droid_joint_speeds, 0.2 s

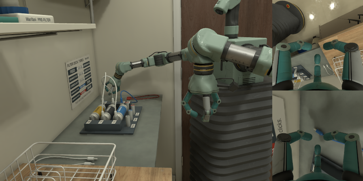R joints 60 67 -64 64 79 -67 -115, 569 -672 77, 42 -32 -85, -59 62 -52, 33, tips 0 -24 132, 21 12 132, -21 12 133. L joints 94 70 -75 113 -132 136 66, 405 384 253, -1 -1 -100, 31 95 -1, 32, tips 0 24 133, 21 -13 132, -21 -13 133. Torso joints 444. Base. Camera 777 1004 552, -23 -93 -27, -96 26 -6

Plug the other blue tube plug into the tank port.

[-0.08, -0.16, 0.01, -0.35, -0.12, 0.41, -0.69, 0.77, 0.000, 0.000, 0.000, 0.000, 0.000, 0.000, 0.000, 0.000, 0.000, 0.00, 0.00, 0.00, 0.00, 0.00, 0.00, 0.00, 0.77, 0.000, 0.000, 0.000, 0.000, 0.000, 0.000, 0.000, 0.000, 0.000, 0.000, 0.000, 0.000, 0.00]
